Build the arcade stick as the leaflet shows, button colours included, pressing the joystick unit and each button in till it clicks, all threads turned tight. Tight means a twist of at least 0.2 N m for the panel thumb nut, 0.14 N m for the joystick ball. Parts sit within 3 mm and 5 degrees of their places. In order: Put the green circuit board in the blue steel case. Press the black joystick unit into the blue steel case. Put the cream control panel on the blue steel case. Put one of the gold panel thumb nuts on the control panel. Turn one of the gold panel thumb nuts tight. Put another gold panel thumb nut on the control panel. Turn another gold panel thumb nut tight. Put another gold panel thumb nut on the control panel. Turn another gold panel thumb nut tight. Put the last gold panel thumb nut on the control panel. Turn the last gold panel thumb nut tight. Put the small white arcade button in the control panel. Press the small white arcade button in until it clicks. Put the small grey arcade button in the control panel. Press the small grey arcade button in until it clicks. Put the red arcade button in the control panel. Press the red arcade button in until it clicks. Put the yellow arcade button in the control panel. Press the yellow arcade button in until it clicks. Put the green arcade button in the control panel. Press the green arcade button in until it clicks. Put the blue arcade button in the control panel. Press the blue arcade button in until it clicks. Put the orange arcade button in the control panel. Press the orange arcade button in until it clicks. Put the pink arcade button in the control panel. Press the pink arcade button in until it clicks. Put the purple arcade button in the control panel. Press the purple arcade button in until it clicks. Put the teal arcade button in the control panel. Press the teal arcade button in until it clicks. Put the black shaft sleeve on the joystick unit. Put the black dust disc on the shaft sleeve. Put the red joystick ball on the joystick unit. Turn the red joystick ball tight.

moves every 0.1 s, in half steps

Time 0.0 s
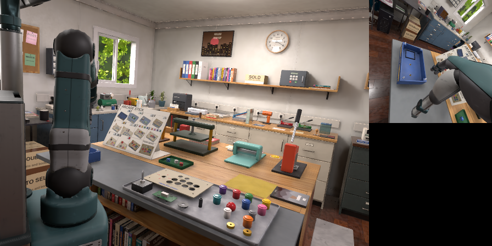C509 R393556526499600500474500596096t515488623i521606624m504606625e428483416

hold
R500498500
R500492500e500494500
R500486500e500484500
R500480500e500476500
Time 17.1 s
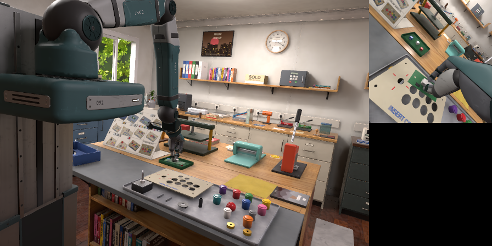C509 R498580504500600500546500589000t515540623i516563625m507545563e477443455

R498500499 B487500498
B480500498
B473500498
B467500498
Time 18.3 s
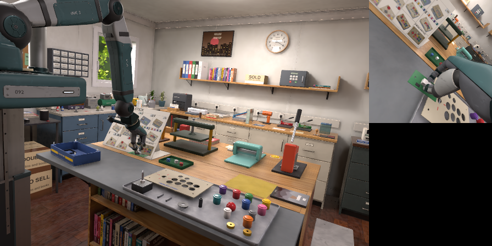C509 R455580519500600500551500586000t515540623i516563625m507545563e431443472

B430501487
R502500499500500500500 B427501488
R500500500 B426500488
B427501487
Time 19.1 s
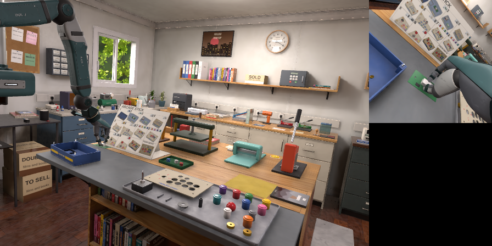C509 R404580541500600500558500581000t515540623i516563625m507545563e379443494

B436501488
B440501490
B444500491
B450500492
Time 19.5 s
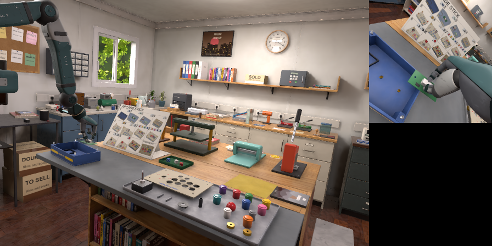C509 R384580551500600500561500580000t515540623i516563625m507545563e358443505

B455500492
B460500492
B466500493
B473500494
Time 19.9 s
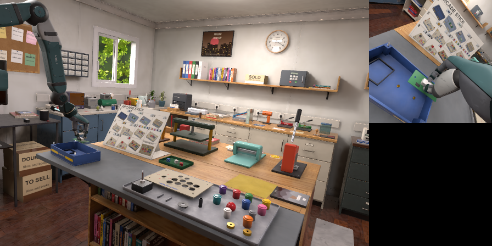C509 R372580557500600500562500578000t515540623i516563625m507545563e344443512

B480500496
B486500497
B493500498
hold
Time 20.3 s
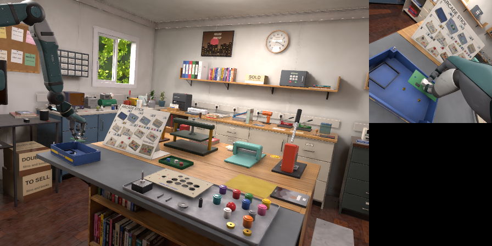C509 R369580559500600500563500578000t515540623i516563625m507545563e339443515

Rt503516494i503481493
hold
hold
R498504499
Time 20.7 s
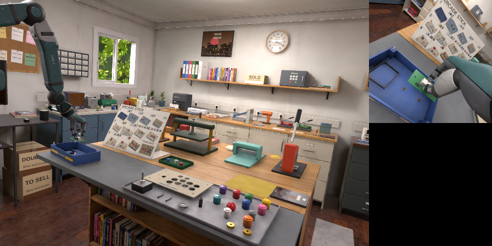C509 R369580559500600500563500578000t516539624i516562625m507545563e339443515

R501522496502500499500
R502546494503500497500
R502566492503502497500
R503574490505502497500
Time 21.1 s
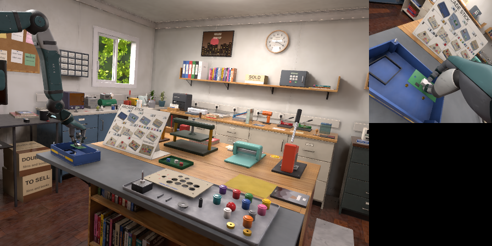C509 R369591558501600502563498577000t516539624i516562625m507545563e341451517

R503566490506502495500
R502552492
R501528496
R501508498
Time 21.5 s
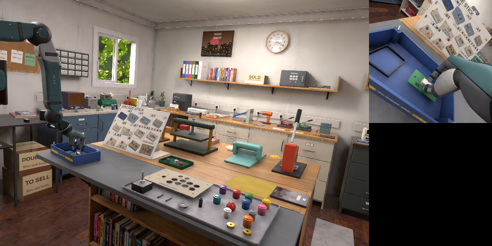C509 R370601557503600504564495577000t516539624i516562625m507545563e343462518

hold
hold
R500502500
R500506500
R500508500
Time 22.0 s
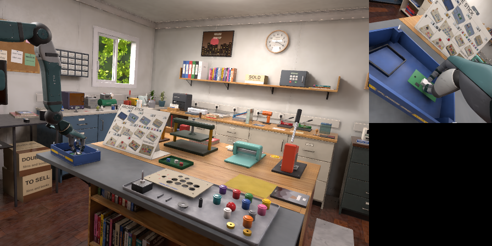C509 R370601557503600504564495577000t516539624i516562625m507545563e343463519

R500508500
R500508500
R500508500
R500506500
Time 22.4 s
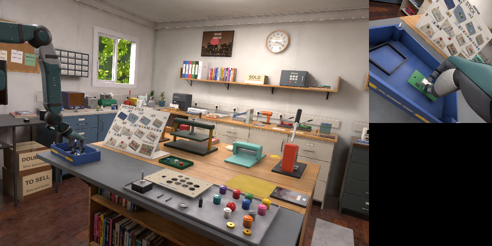C509 R370603557503600504564495577000t516539624i516562625m507545563e343465519

R500506500
hold
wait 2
Rt501521491i503478491
Rt502520492i503479492
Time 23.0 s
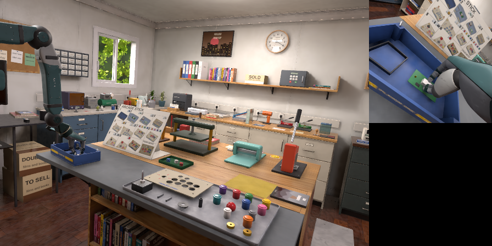C509 R370604557503600504564495577000t515539624i515562625m507545563e343466519

Rt501507498i502493498
Rt501499500i501501500
Rt501497500i501503500
Rt500495500i500505500
Rt500477500i500518500m500499505
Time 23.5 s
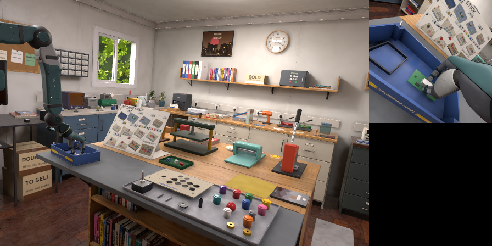C509 R370604557503600504564495577006t516535624i516567625m506545563e344466519

Rt499475500i499519500m500498507
Rt499482500i499510500m500499509
hold
Rm500501504
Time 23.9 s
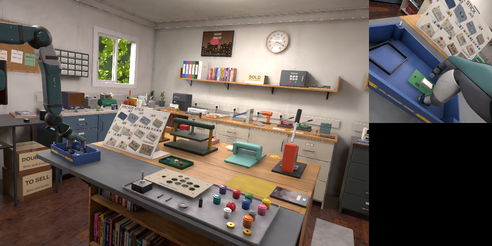C509 R370604557503600504564495577033t515513624i515581625m506543572e343466519

hold
Rm500500502
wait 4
R500498500
hold
hold
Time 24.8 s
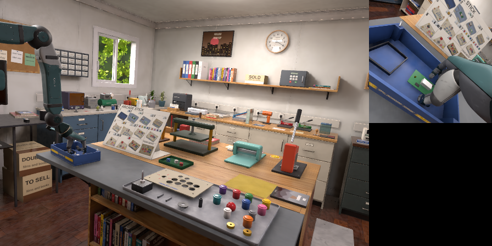C509 R370604557503600504564495577034t515513624i515580625m506543574e343466519

hold
R499498498
hold
R500496500
R500482500
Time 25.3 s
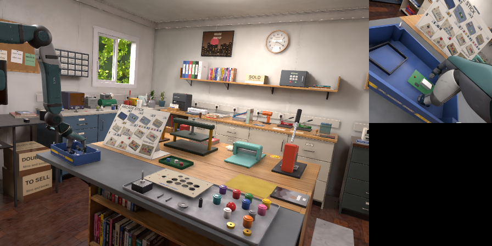C509 R370603557503600504564495577033t515513624i515580625m506543574e343465519

R500466500
R500450500
R500442500
R500438500
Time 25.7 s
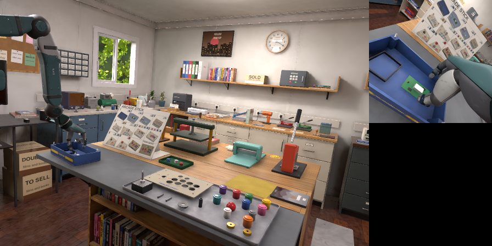C509 R370593557503600504564495577033t515513624i515580625m506543574e342456517

R500440500
R500450500
R500462500
R500480500
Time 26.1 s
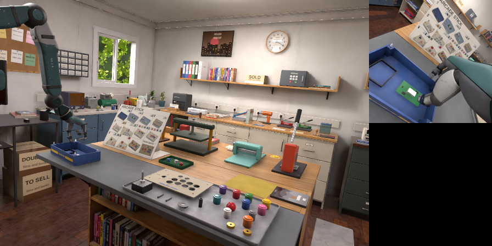C509 R370582557503600504564495577033t515513624i515580625m506543574e340446515

hold
hold
R477498499498496501500
R455498497498492501500
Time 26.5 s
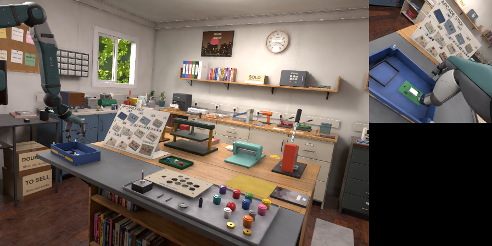C509 R367582557503600503562496578033t515513624i515580625m506543574e339444515

R434498497497488503500
R423498498495486503500
R432498498497488503500
R448500499497492503500
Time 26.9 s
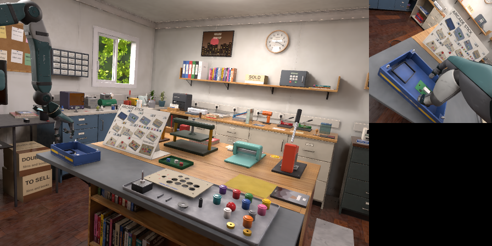C509 R354581556501600501556499583033t515513624i515580625m506543574e333442518

R471500500
R487500500499498502500
hold
hold
hold
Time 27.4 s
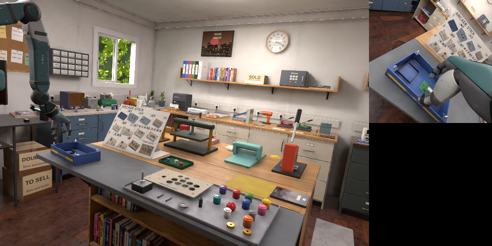C509 R350581556500600500554500584033t515513624i515580625m506543574e331441519

hold
Rt500499500i500502500
Rt500494501i502508501m499501511
Rt500485501i505517501m498514535
Rt500479499i506518500m499537547
Rt500481498i506516498m501558537
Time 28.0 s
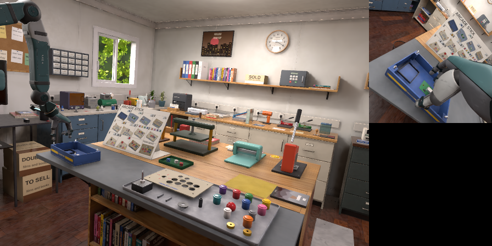C509 R350581556500600500554500584061t515500625i519596626m505555609e331441519

Ri505510498m502544517
Rm501527502
Rm500512499
hold
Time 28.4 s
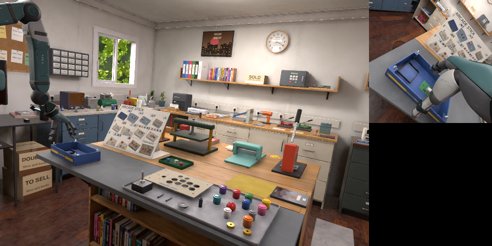C509 R350581556500600500554500584096t515488623i524606624m506602625e331441519

Rm500504500
B503500500
B509500500
B518500500
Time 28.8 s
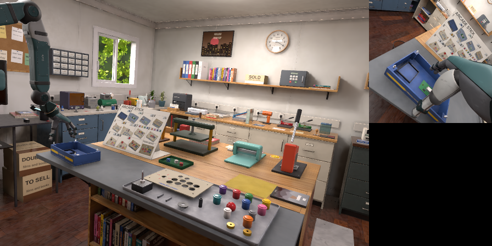C509 R351581555500600500554500584096t515488623i524606624m506606625e333441519

B526500500
B533500500
B540500500
B547500500
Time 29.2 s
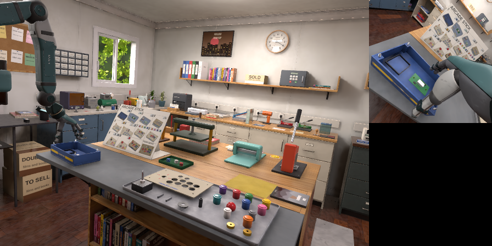C509 R363581548500600500554500584096t515488623i524606624m506606625e345441511

B553500499
B558500499
B562500499
B566500500
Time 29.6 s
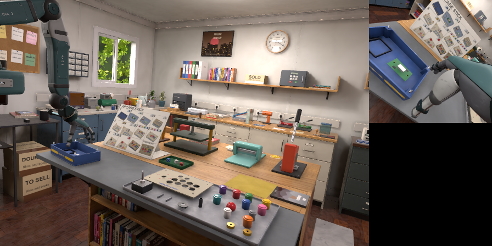C509 R384581535500600500554500584096t515488623i524606624m506606625e366441499

B569500500
B571500500
B572500499
B571500499
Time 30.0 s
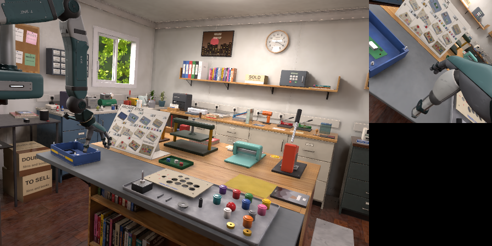C509 R407581521500600500554500584096t515488623i524606624m506606625e392441483

B571500499
B568500500
B566500500
B562500500
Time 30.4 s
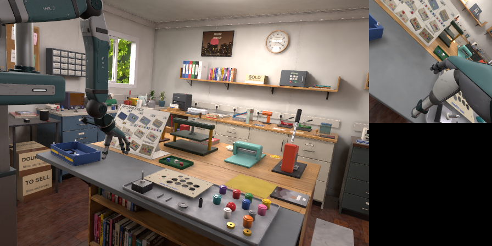C509 R436581503500600500554500584096t515488623i524606624m506606625e417441467

B558500499
B552500499
B546500499
B539500500
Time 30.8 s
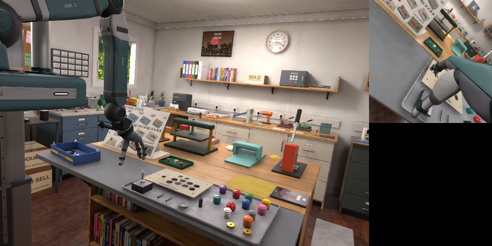C509 R456581491500600500555500584096t515488623i524606624m506606625e437441455

B532500500
B525500500
B518500500
B509500500
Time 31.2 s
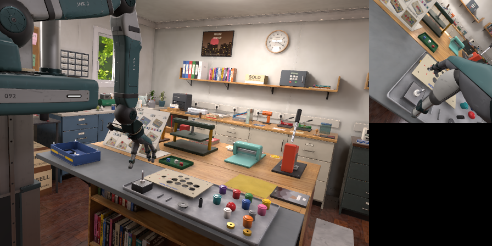C509 R466581485500600500555500584096t515488623i524606624m506606625e447441449

hold
hold
R507508496500502500500t500505501i500495501m500494500
R515514492t500511501i500488501m500488500
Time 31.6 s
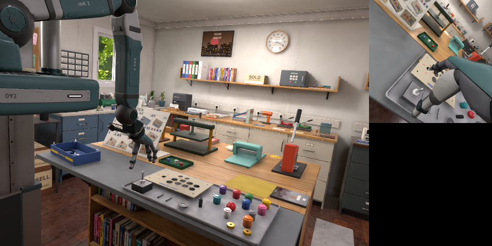C509 R467582485500600500555500583096t515489623i524605625m506605625e448442449

R512510493500502500500t500513501i500487501m500488500
Rt500506500i500496500m500495500
Rt500504500i500497500m500495500
Rt500509501i499496500m500495500
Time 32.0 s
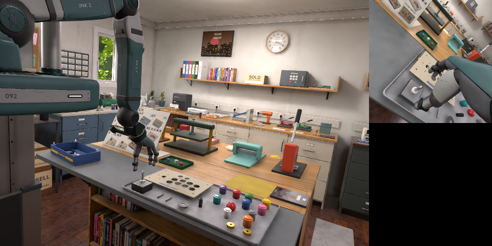C509 R468583484500600500556500583079t515500624i524594626m506594625e449443449

Rt500502500i500497500m500497500
Rt500509500i500497500m500496500
R500500500t500497500i500501500m500501500
Rt500497500
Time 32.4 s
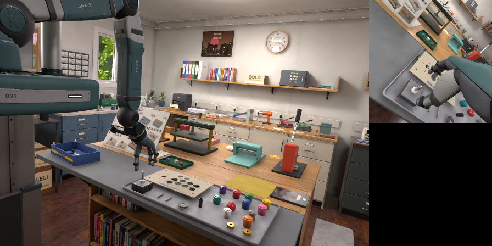C509 R468583484500600500556500583070t515506625i524590626m506590625e449443449

hold
hold
hold
R499518502
R496538505500498500500
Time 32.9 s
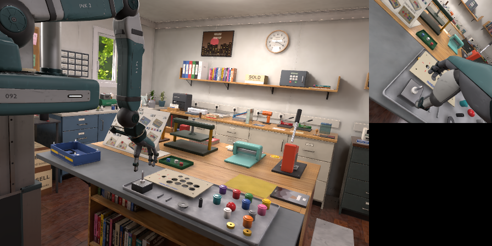C509 R468585484500600500556500583074t515503625i524591626m506592625e449445449

R496546505
R499546502
R500544500
R500544500
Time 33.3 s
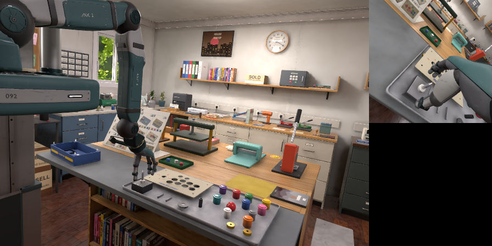C509 R468595485500600500555500583074t515503625i524591626m506592625e451454452

R500544500
R498538499
R499522498
R501508498
